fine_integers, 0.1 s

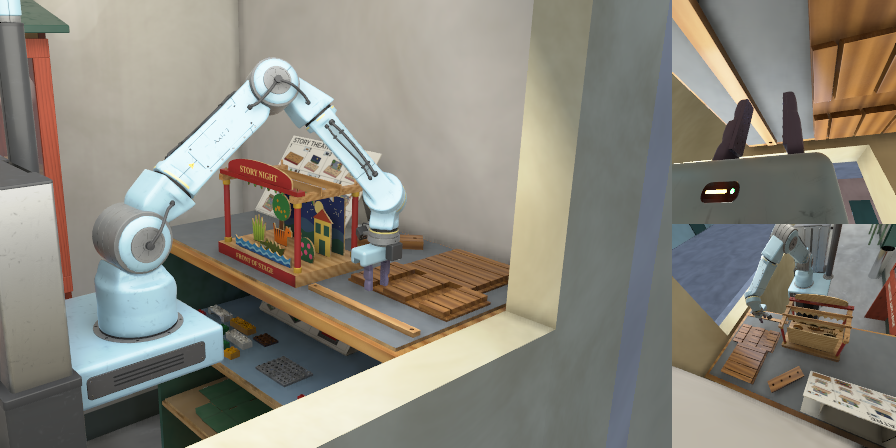R 552 -170 63, 1 0 -100, 100 -2 1, 36. Camera -467 -1150 603, 64 71 -28, 75 -67 1
55245,-16971,6318,22354,22017,92,3601

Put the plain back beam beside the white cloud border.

54512,-17006,5742,22285,22093,91,3601
